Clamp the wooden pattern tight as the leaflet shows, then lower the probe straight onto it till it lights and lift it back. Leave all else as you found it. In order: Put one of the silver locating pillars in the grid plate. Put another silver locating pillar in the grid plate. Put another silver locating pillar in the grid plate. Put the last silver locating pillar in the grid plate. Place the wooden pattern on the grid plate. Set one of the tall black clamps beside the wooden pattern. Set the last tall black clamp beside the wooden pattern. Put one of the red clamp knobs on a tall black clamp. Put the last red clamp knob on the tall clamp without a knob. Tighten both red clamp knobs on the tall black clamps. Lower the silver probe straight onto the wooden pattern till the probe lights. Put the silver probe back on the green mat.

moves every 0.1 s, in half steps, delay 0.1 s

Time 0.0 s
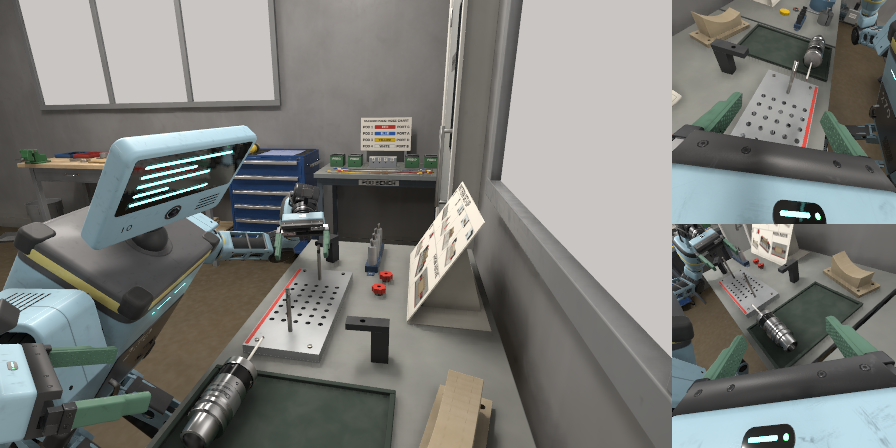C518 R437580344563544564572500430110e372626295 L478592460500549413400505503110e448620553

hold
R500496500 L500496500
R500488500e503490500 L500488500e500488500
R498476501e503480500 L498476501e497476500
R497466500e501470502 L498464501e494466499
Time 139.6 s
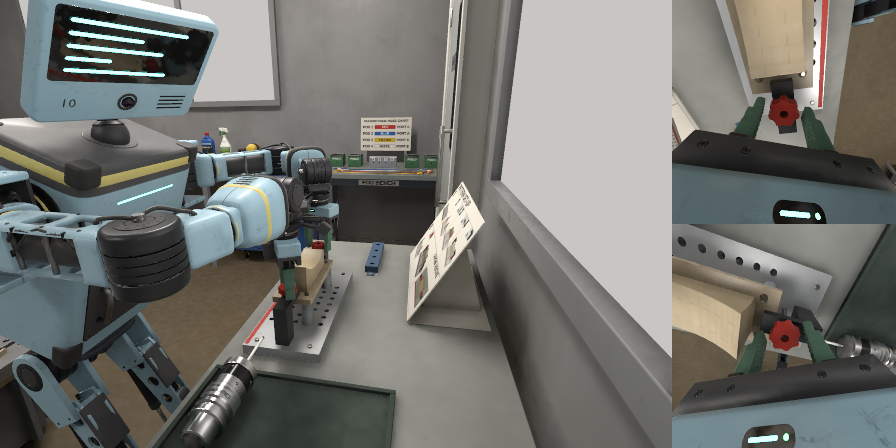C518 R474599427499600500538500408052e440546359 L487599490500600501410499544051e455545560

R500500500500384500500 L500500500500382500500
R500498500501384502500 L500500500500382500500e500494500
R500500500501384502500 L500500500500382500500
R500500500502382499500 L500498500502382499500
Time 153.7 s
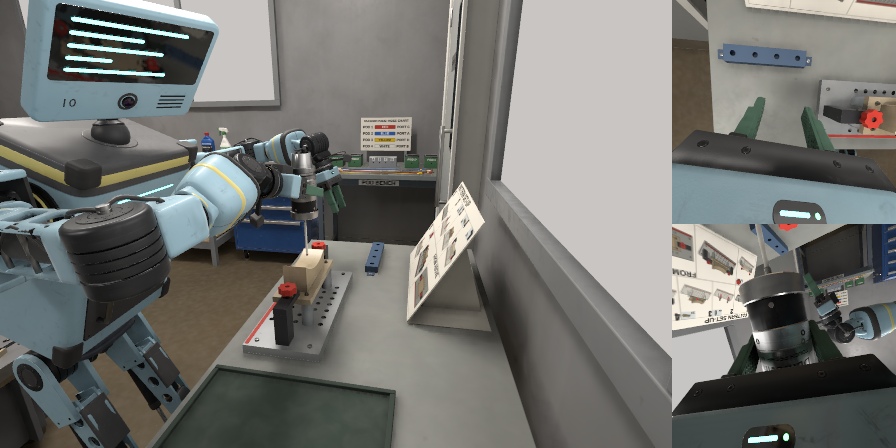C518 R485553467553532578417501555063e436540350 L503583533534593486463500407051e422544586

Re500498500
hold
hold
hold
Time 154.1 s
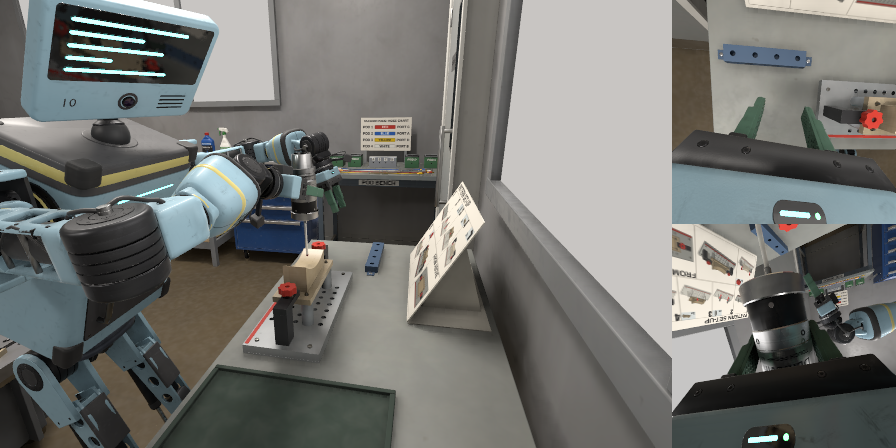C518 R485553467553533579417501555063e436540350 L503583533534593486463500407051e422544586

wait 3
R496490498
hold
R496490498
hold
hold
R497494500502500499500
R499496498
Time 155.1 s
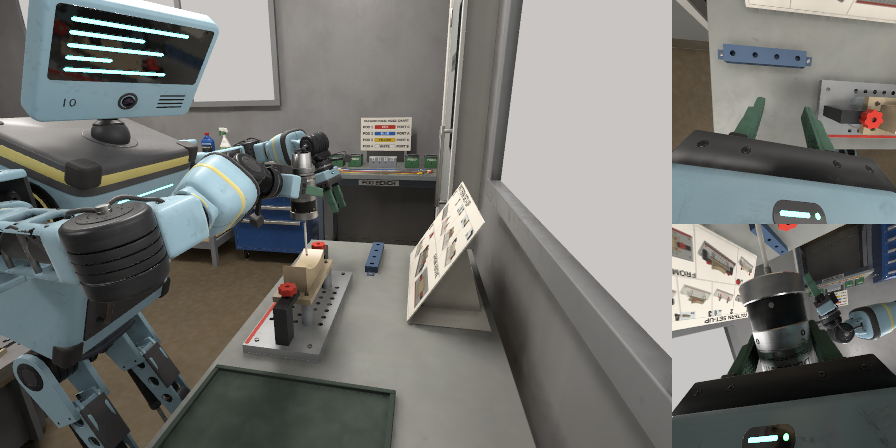C518 R485553467553533579417501555063e436540350 L503583533534593486463500407051e422544586

R499498498503500500500
R499498498
R497500500
R497500500
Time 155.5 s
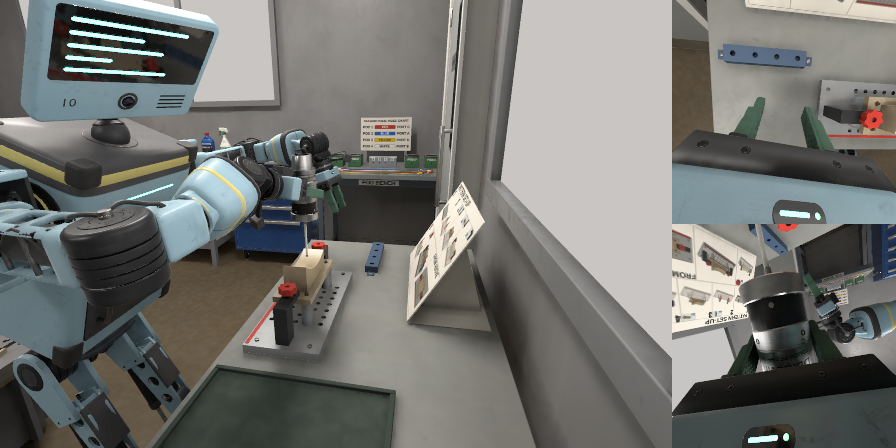C518 R485554467553532579417500556063e436542350 L503583533534593486463500407051e422544586

R497500500
R497498500
R497498500
R497498500
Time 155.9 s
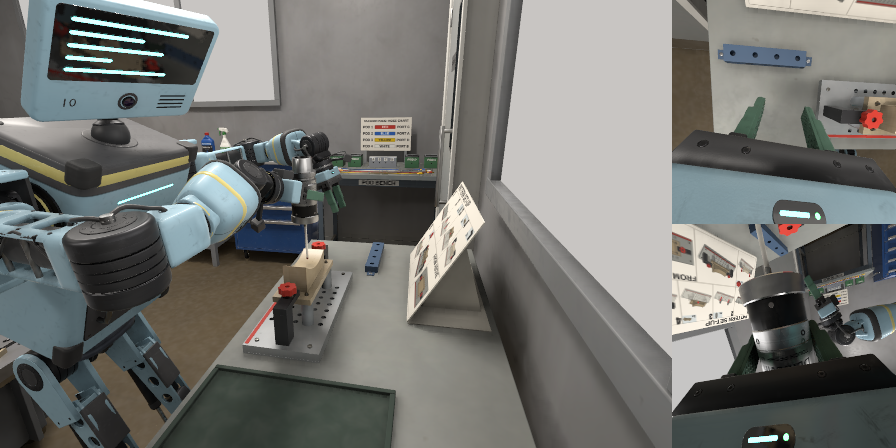C518 R485556467553532579417500556063e437543350 L503583533534593486463500407051e422544586

R496500498
R496500498
R497500500
R499498498
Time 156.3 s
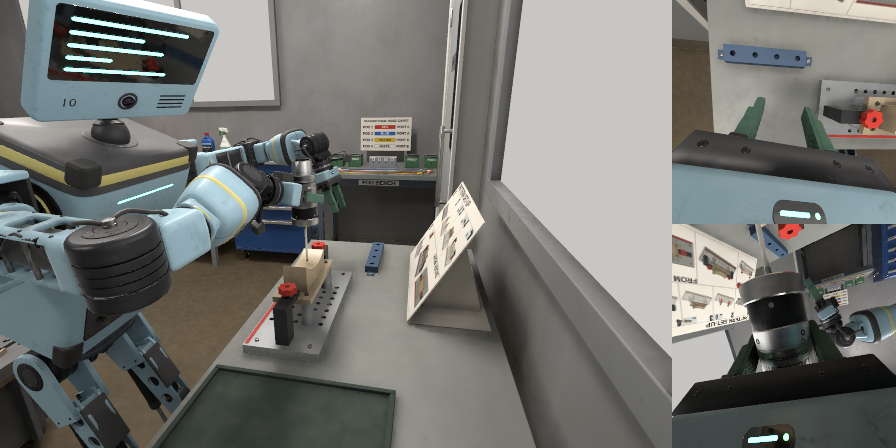C518 R485557467553532579417500556063e437545350 L503583533534593486463500407051e422544586

R497498500e500498500
R497500500
R497502500
R499502498
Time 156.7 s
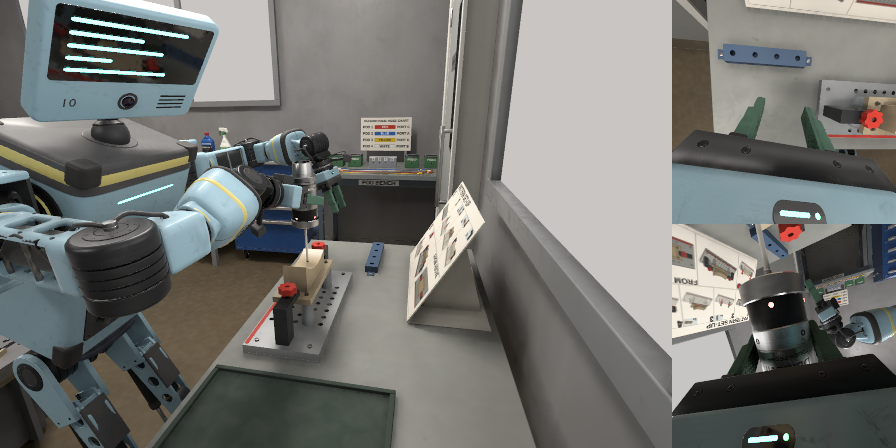C518 R485558467553532579417500556063e437545350 L503583533534593486463500407051e422544586

R499492498
hold
hold
hold
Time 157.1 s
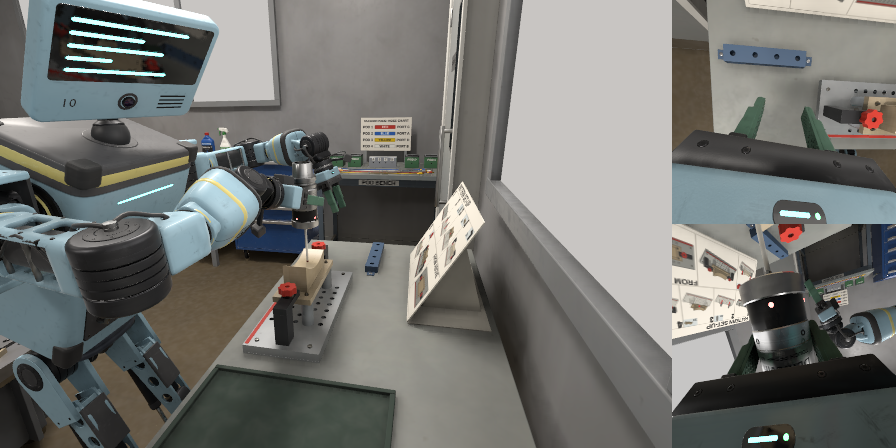C518 R485558467552532579417500555063e437545350 L503583534534593486463500407051e422544586

hold
R497494500
R497490500
R497474500
R496456498
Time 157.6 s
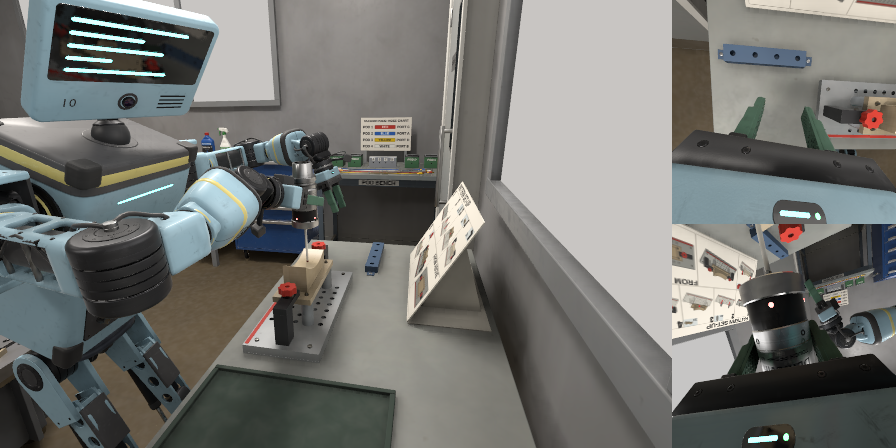C518 R485558467553532579417500556063e437544350 L503583533534593486463500407051e422544586

R494434495498508501500
R491426487494516505500
R479442468490524507500
R469470448487532509500
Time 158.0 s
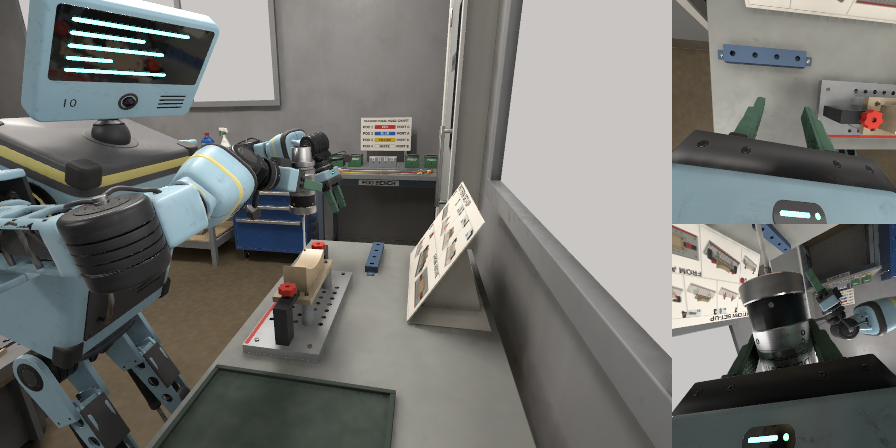C518 R484546465558537573422499562063e436532351 L503583534534593486463500407051e422544586

R462502434486540515500
R461522430486544518500
R460536432485546521500
R464538437485546521500
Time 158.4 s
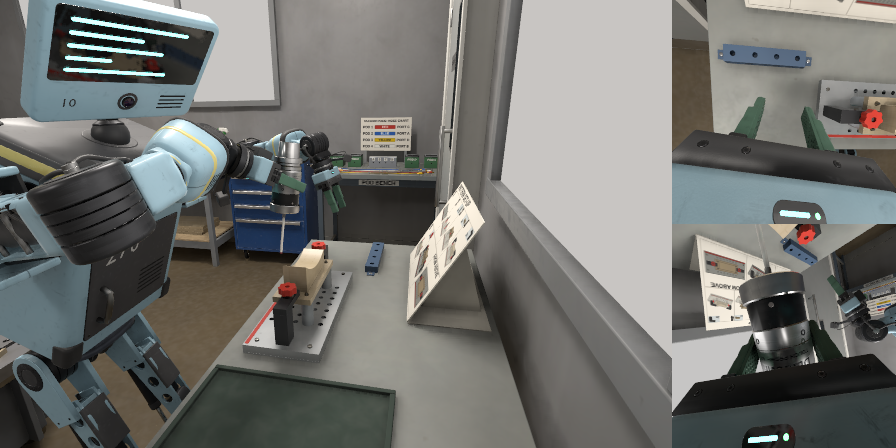C518 R476549451570552548444499583063e433525349 L503583533534593486463500407051e422544586

R465538442488546521500
R466538443492548523500
R469538444493548525500
R469538444494546526500
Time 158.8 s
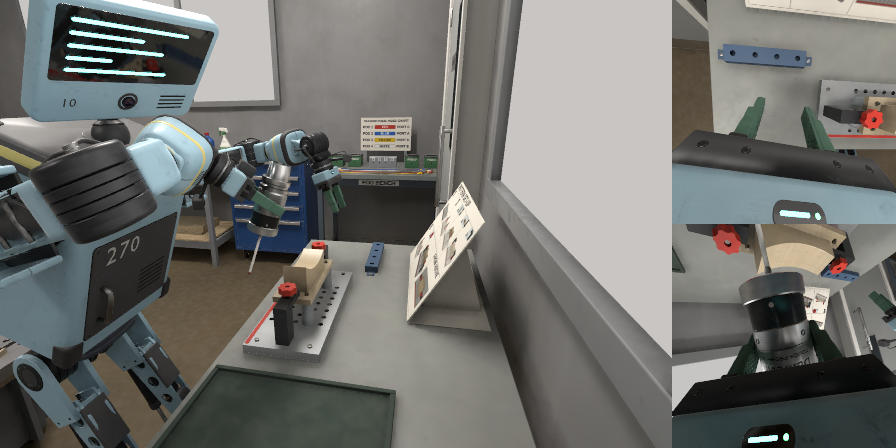C518 R468558439571568519476499597063e434522353 L503583533534593486463500407051e422544586

R470536445496546525500
R469534448499548526500
R469534448502548526500e500500500
R472534448503546525500e491486491
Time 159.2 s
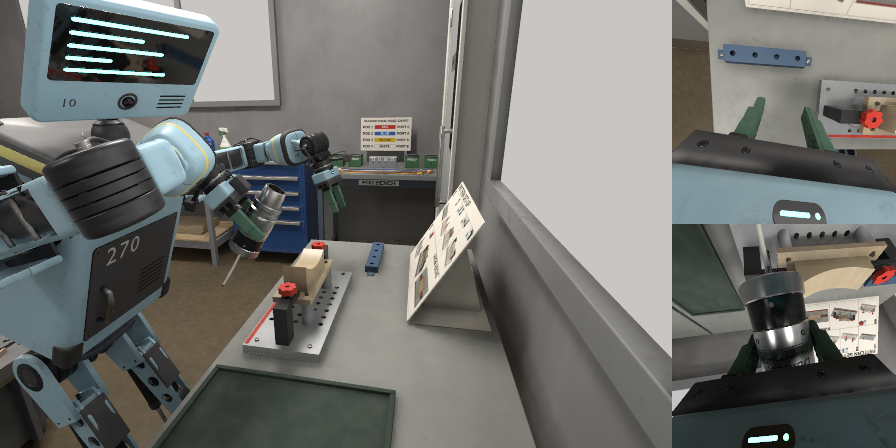C518 R462568428558581495511499599063e435523354 L503583533534593486463500407051e422544586

R475534449506546525500e490492483
R475532449509548526500e493512480
R476532451511546525500e492526469
R479530454513546521500e490530465
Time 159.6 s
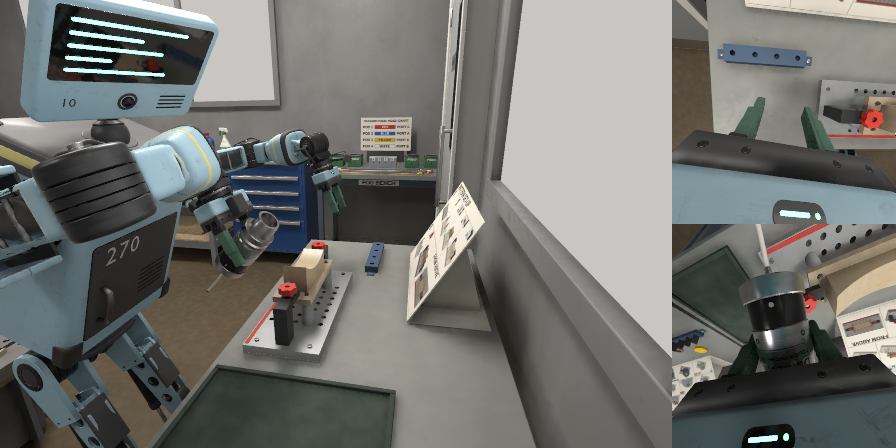C518 R456577417537591483545499589063e433525349 L503583533534593486463500407051e422544586

R480530453515546521500e483530456
R481532454515544521500e478532449
R486528453517544517500e471532447
R487530455519544516500e467532448
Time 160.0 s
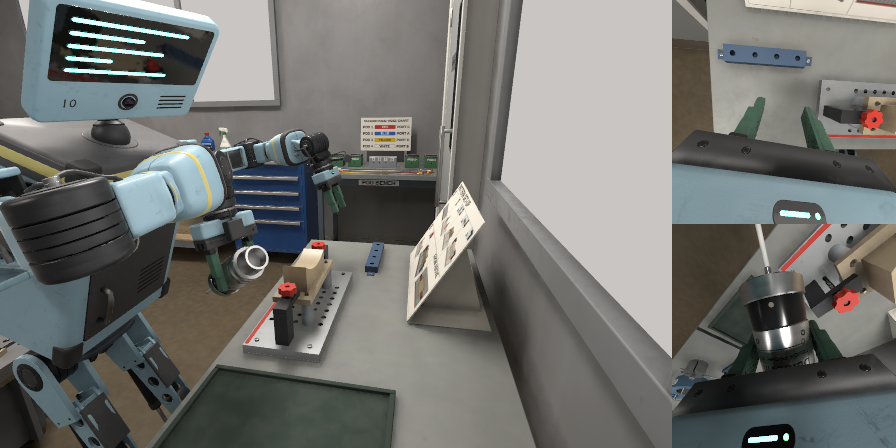C518 R453585408518597484570499572063e430532341 L503583533534593486463500407051e422544586

R489530454521546515500e460532445
R491528454522544513500e452534441
R495530452524544512500e444536440
R496532451524546509500e438544442
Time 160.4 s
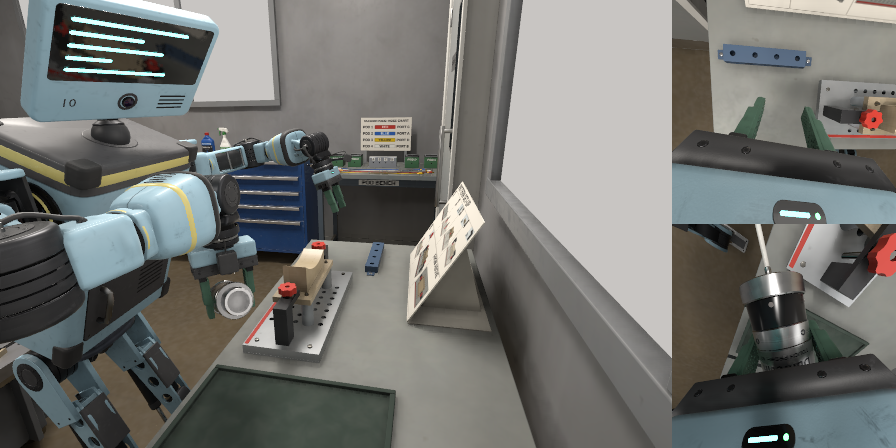C518 R451595396501600499592499539063e418543325 L503583533534593486463500407051e422544586

R498534450525546507500e431544444
R499538451525544504500e424538447
R499542448526544501500e419532453
R499548448526544498500e414526457
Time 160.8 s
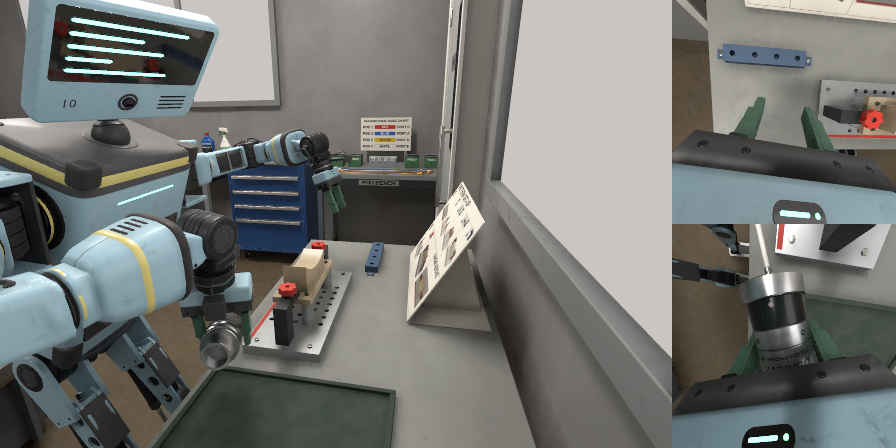C518 R450605385500598518600499505063e401552313 L503583533534593486463500407051e422544586

R501558457523540498500e428526469
R504556468518532497500e446524480
R503546483510518497500e472516493
R499532496504506499500e493510500
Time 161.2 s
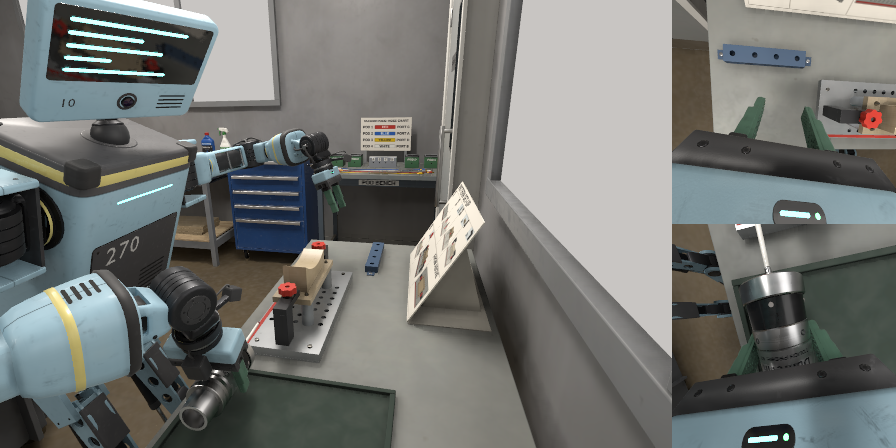C518 R451618377508595532598499479063e390557309 L503583533534593486463500407051e422544586

R500510503e502504503
Re500500500
R498488501
hold
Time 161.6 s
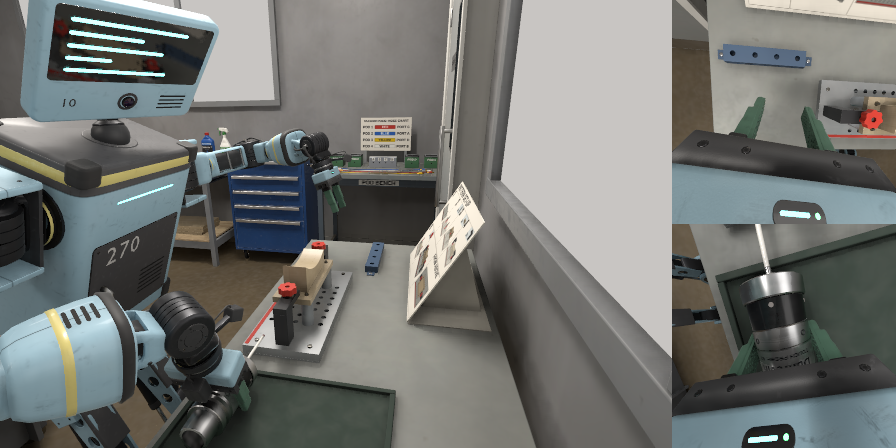C518 R451624376509594533597499476063e389559309 L503583533534593486463500407051e422544586

hold
hold
R500490500
R501490502
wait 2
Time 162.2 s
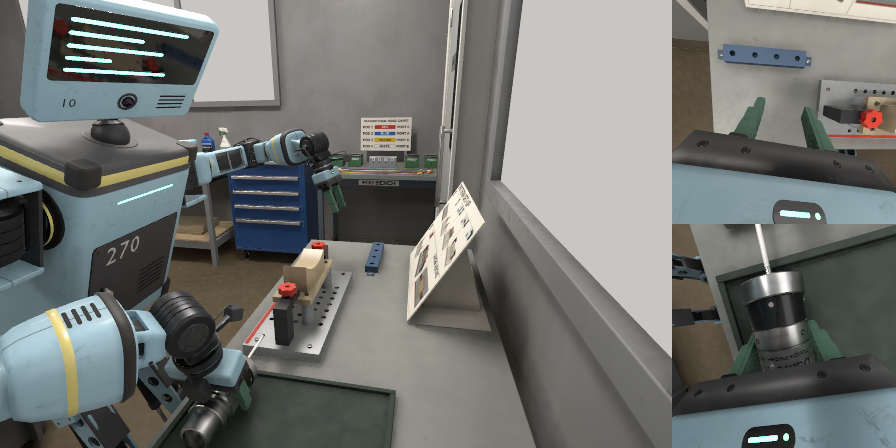C518 R451624377509594533597499476063e390559309 L503583533534593486463500407051e422544586

hold
R497492500
R494496499
R493500498
R498500497
R499498498
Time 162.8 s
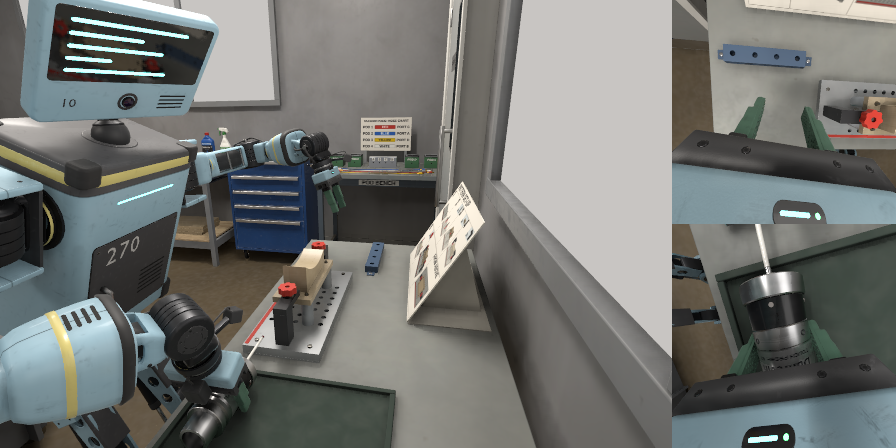C518 R450626377509594533597499476063e389560309 L503583533534593486463500407051e422544586

R500504497
R499508498
R499490498
hold
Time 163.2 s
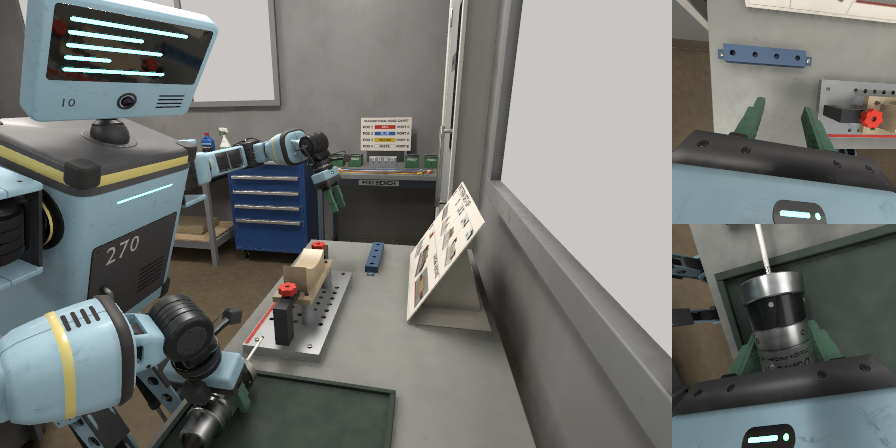C518 R450625377509594533597499476063e389560309 L503583534534593486463500407051e422544586

hold
hold
hold
hold
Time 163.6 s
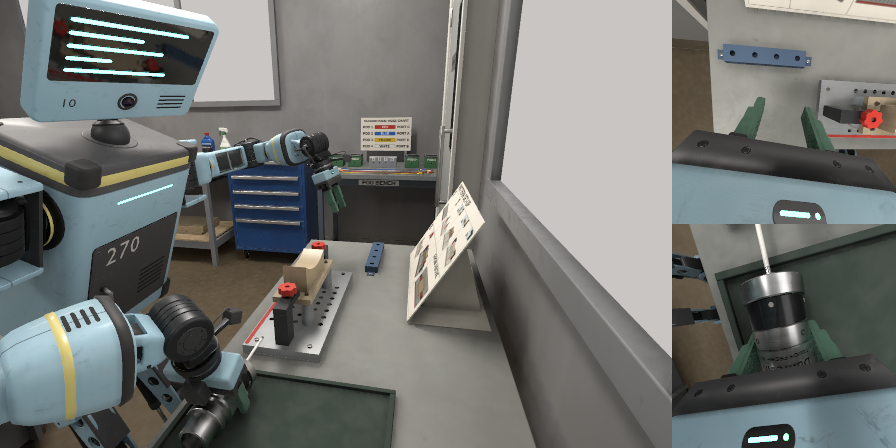C518 R450625376509594533597499476063e389560309 L503583533534593486463500407051e422544586

R501500502500500500525
hold
R497504500500500503500
hold
